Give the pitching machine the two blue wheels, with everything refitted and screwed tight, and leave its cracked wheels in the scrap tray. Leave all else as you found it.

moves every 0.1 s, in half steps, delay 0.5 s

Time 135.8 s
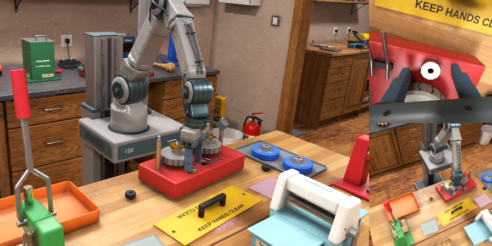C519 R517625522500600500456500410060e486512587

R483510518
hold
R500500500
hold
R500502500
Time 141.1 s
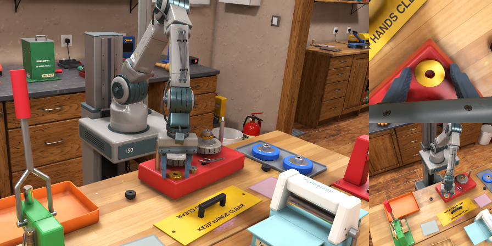C519 R504634511500600500401500486057e494519577

R528438555500536500500
R535462570500538500500e483476562
R541480578500538500500
R544492581500536500500
R542498582500536500500
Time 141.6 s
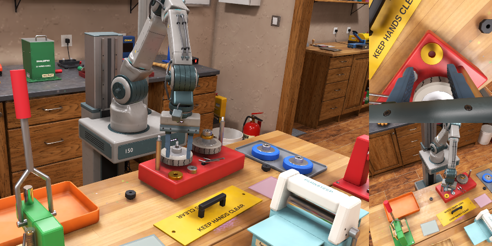C519 R507615515500600500401500511049e489511589

R542500582502538499500
R544500583502538499500
R542500582500538500500
R540500580500536500500
R534498565501530498500
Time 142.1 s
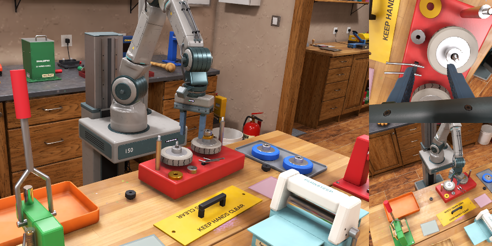C519 R517609536500600499410500544049e482506604

R526498549502522499500
R513500527502512501500
hold
hold
hold
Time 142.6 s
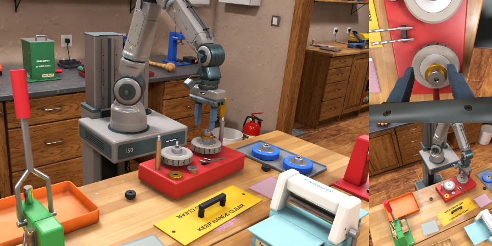C519 R527609558500600499429501571049e476503611

hold
R500508500500508500500
R498518499500516500500
R498524499500524500500
R500526500501526498500
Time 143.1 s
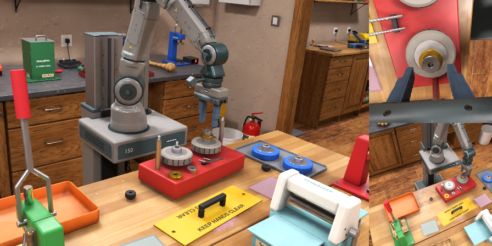C519 R529609561500600500433500575049e475503612

R500528500501518498500
R498526499500508500500
R500516500
hold
hold
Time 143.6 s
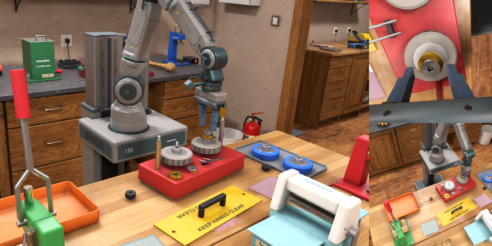C519 R529614561500600500446500584049e479504612

R500500500498500499460
R500500500500500500460
R500500500500500500469
hold
hold
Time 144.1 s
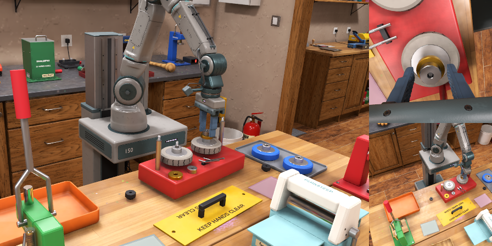C519 R529617561500600500449500586049e482505612

hold
R500500500500454500500
R500500500500408500500
R498500499500390500500
R498500499498390499500
R498500499498388501500
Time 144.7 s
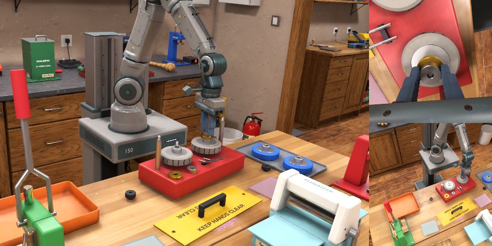C519 R529617561500600500449500586031e481505612

R498500499498388501500
R498500499498390499500
R498500499499390502500
R498500499498390501500
R498500499498390501500e498500501
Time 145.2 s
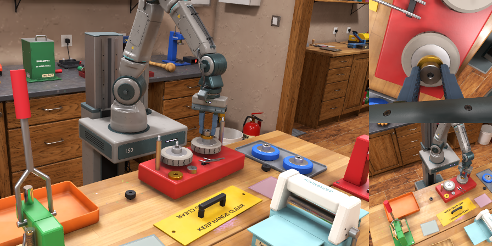C519 R529617561500600500400500508030e479504609

R498500499499390502500
R498500499499390502500
R498500499498388501500
R498500499498388501500
R498500499498390501500
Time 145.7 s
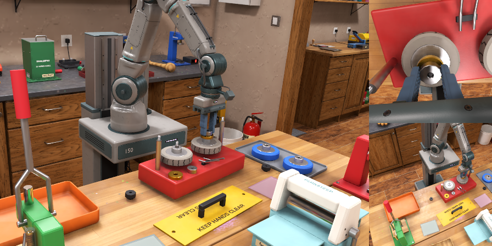C519 R529617561501600500443501418030e478504608

R498500499498390501500
R498500499498390501500
R498500499498390499500
R498500499498390499500
R498500499496390499500
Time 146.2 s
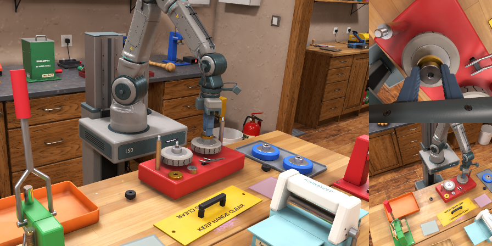C519 R529617561500600501542501409030e477504606

R498500499498390499500
R498500499498394499500
R498500499498416499500
R498500499498444499500
R498500499498470499500
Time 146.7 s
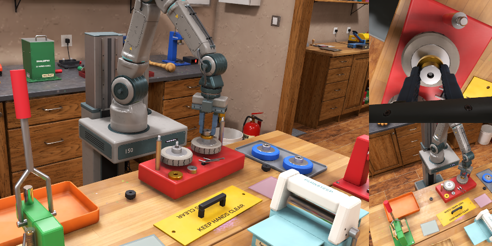C519 R529617561500600501599500490030e476504605

hold
hold
R498500499500502500511
hold
hold
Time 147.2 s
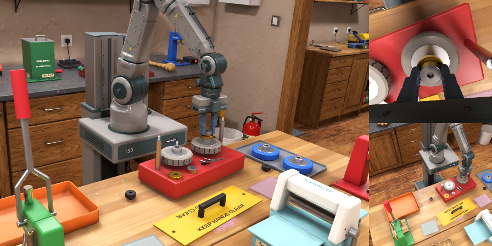C519 R529617561500600500584500554030e475504604

hold
R502500501500508500500
R500500500500546500500
R500500500500588500500
R500500500500608500500e508500510
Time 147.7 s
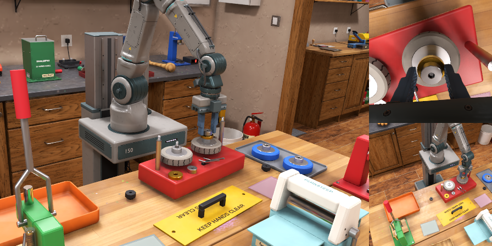C519 R529617561500600500584500554041e475504604

R500500500500610500500
R502500501501610498500
R501500498501610498500
R498498499500610500500
R500500500502612501500
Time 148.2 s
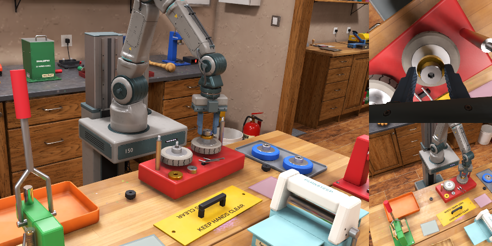C519 R529617561500600500600500502041e476504605

R500500500501612498500
R500500500500610500500
R500498500500610500500
R500500500501610498500
R500500500501610498500
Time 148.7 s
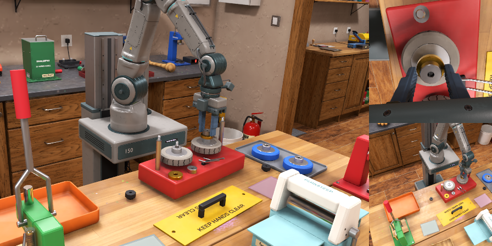C519 R529617561500600500552500415041e477504607

R498500499502612499500
R500500500502612501500e510500509
R500500500500610500500
R500500500500610500500
R500500500501610498500
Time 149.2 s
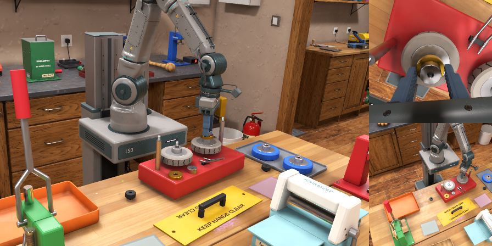C519 R529617561500600500453500412041e477504608

R500500500501610498500
R500500500501610498500
R500500500500612500500
R500500500500612500500
R500500500501610498500e511502513
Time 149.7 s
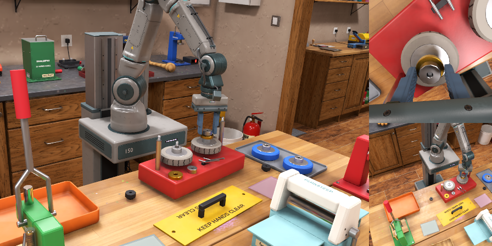C519 R529617561500600500400500497041e479504609

R500500500501610498500
R499500502501610498500
R500500500500606500500
R498500499502584501500
R500500500500556500500
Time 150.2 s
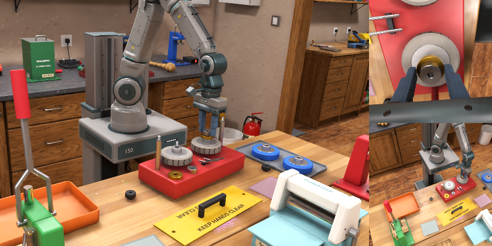C519 R529617561500600500447500585041e481505612

R500500500500528500500
hold
hold
R500500500500500500460
hold
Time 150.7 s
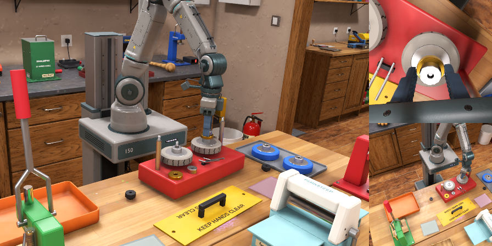C519 R529617561500600500528500596041e484505614

hold
hold
R500500500500492500500
R500500500500454500500
R500498500500412500500
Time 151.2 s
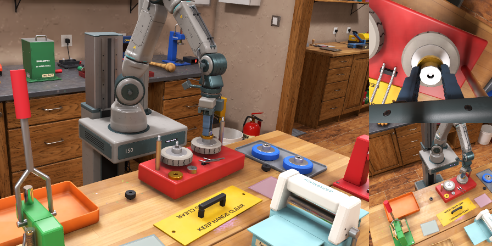C519 R529617561500600500532500595030e484505614

R500498500500392500500
R500498500500390500500
R500498500500390500500
R500500500498388499500
R500500500498388499500
R500500500500390500500
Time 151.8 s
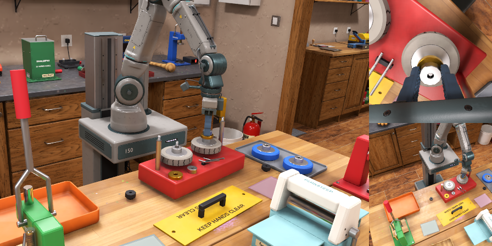C519 R529617561500600500488500599030e482505612

R499500502500390500500
R499498502498390499500
R498498501498390501500
R498498501499388502500
R498498501499388502500
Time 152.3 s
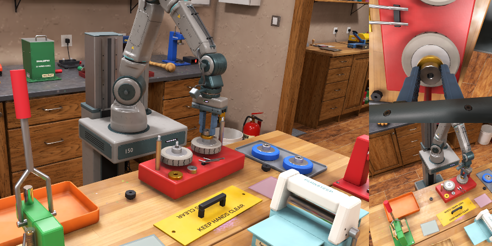C519 R529617561500600500408500539030e480504610

R498498501499390502500
R498498501499390502500e502500501
R498498501498390501500
R498500501498390501500
R498500499498388501500
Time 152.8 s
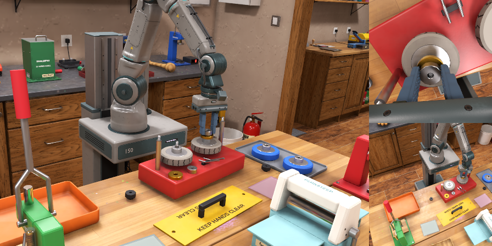C519 R529617561501600500420501440030e478504608

R498500499498388501500
R498500499498390501500
R498500499498390501500
R498500499498390501500
R498500499498390499500
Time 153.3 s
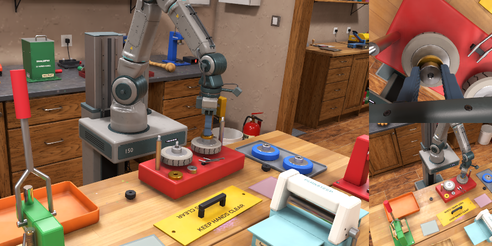C519 R529617561501600501511501401030e477504607

R498500499498388499500
R498500499498388499500
R499500498498394499500
R499500498498416499500
R499500498498444499500
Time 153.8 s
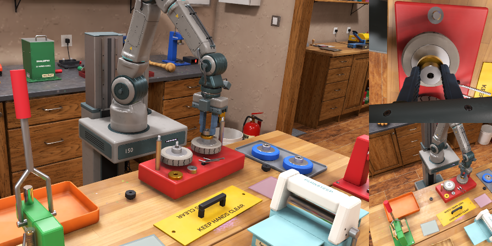C519 R529617561500600500591500459030e476504606

R499500498500472500500
hold
hold
R501500498500500500511
hold
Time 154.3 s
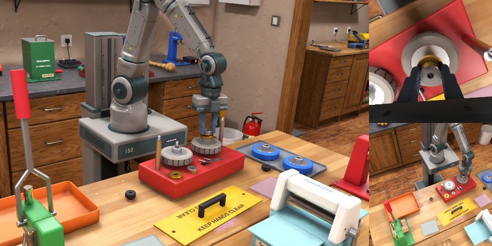C519 R529617561500600500588500547030e475504605

R500500500
hold
R500498500498510499500
R500500500500548500500
R500500500500588500500
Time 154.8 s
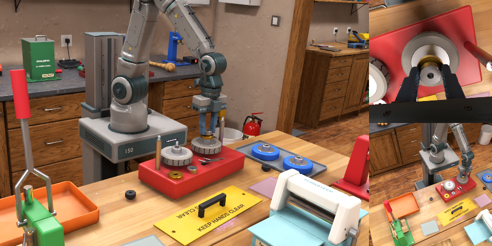C519 R529617561500600500584499554041e475504604

R500500500500606500500
R500500500500610500500
R498500499501610498500e508502508
R500500500501610498500
R499500502501610498500
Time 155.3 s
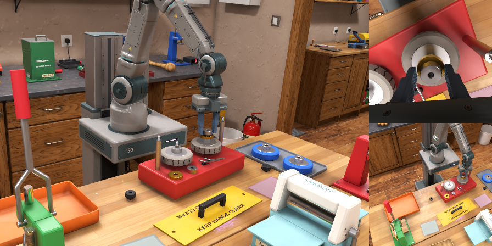C519 R529617561500600500597500522041e475504605

R498500499502612501500
R500500500502612501500
R502500499500610500500
R500500500501610498500
R498498499501612498500
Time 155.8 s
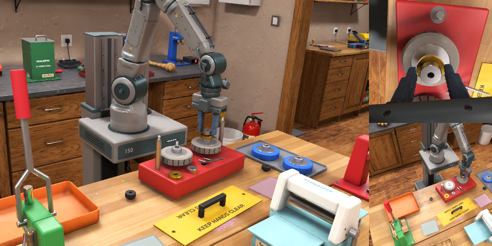C519 R529617561501600500569499428041e476504607

R500498500500612500500
R502500501500610500500
R500502500501610498500
R498500499502610499500
R498498499502610499500e510502509
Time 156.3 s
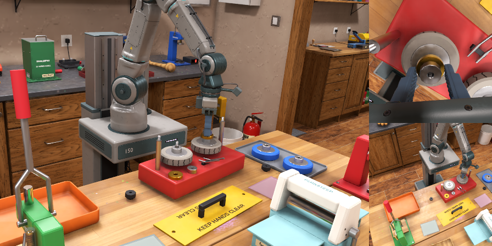C519 R529617561500600500471500404041e477504608

R500500500500610500500
R501500502500610500500
R500500500501612498500
R501500498501612498500
R500500500500610500500
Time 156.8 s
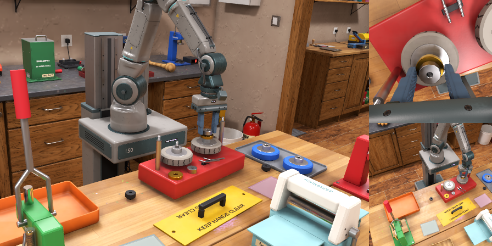C519 R529617561500600500403500476041e479504609

R500500500500610500500
R500500500501610498500
R500500500501610498500
R500500500500606500500
R500500500500584500500e513504514
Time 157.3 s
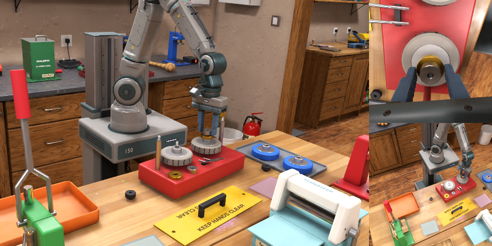C519 R529617561500600500431500572041e480504611

R500500500500556500500
R499500502500528500500
R498500499
hold
R500500500500500500460
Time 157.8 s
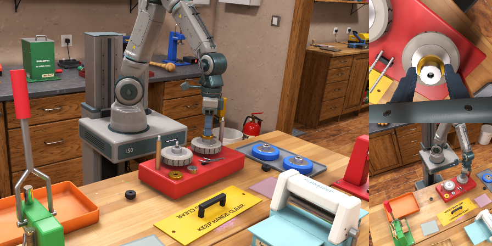C519 R529617561500600500519500598041e483505614

hold
hold
hold
R500500500500492500500
R500500500500454500500
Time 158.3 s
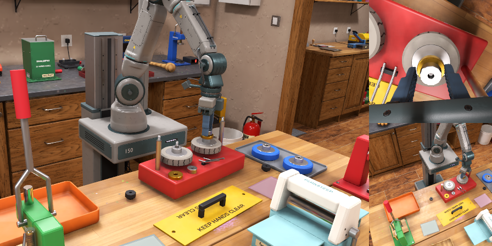C519 R529617561500600500532500595031e483505614

R500500500500412500500
R500498500500394500500
R500498500500390500500
R500500500500388500500
R500500500499388502500
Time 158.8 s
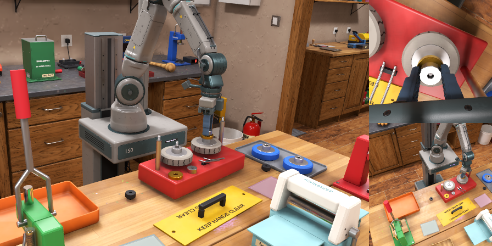C519 R529617561500600500518500598030e483505614

R500500500499390502500
R499500502500390500500
R499500502498390499500
R499500502498388501500
R499500502499388502500
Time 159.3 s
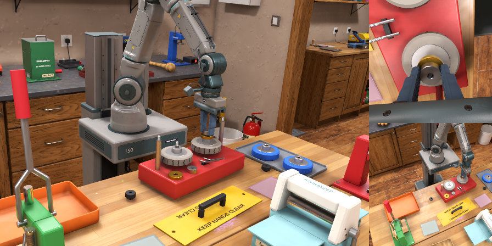C519 R529617561500600500425500566030e480505611

R498500501499390502500
R498498501499390502500
R498498501499390502500
R498498501498390501500
R498498501498388501500
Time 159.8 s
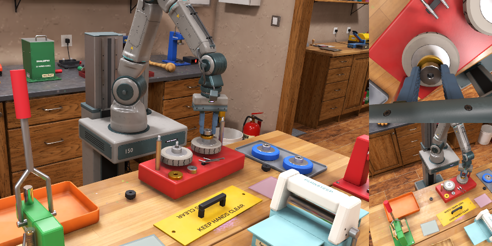C519 R529617561501600500405501468030e478504609

R498500501498388501500
R496500499498390501500e501500502
R496500499498390501500
R496500499498388501500
R496500499498390501500
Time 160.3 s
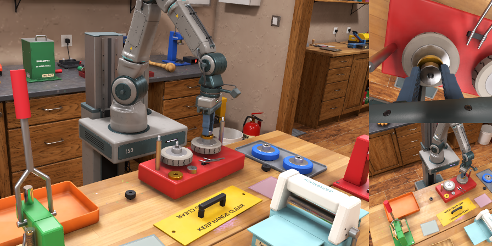C519 R529617561501600501480501402030e477504607

R498500499496390501500
R498500499496388501500
R498498499498388499500
R499498498500390500500
R499498498498394499500
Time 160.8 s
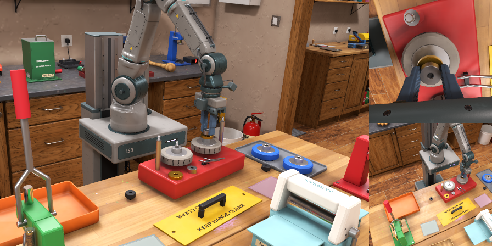C519 R529617561500600501574501433030e477504606

R499500498498416499500
R499500498500444500500
R499500498500472500500
hold
hold
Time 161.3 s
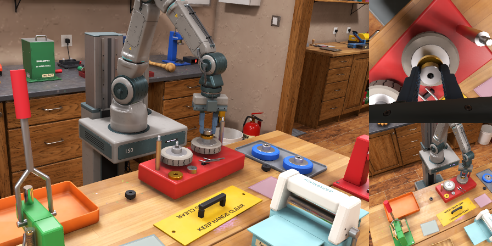C519 R529617561500600500595500530030e475504605

R501500498498500499511
hold
hold
hold
R500500500500508500500
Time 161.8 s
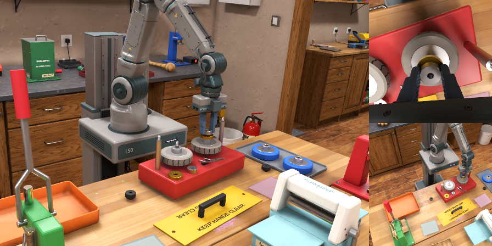C519 R529617561500600501584499554030e475504605

R498500499502548501500
R500500500502588501500
R500500500500608500500
R500498500500610500500
R500498500501610498500
R500500500501612498500
